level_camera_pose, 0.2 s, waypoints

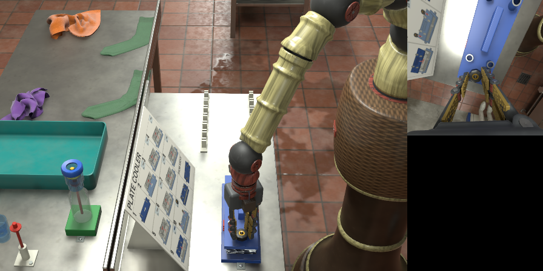R 90 1214 1016, 0 100 1, 95 0 32, 33. Base. Camera 2160, -1 65 76, 100 1 0
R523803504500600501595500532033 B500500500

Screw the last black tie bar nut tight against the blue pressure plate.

R523804504500600500597500476022
